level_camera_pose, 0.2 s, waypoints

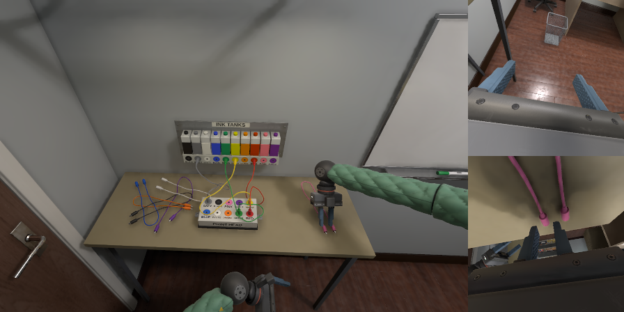R 366 787 505, 1 79 -61, 100 0 2, 26. L 180 861 250, 86 50 -4, -4 0 -100, 99. Base. Camera 1673, 0 65 76, 100 0 0
R592697376501579439600500502026 L545715312586550496496500400099 B500500500

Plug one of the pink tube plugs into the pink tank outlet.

R592700375501579439600500502026
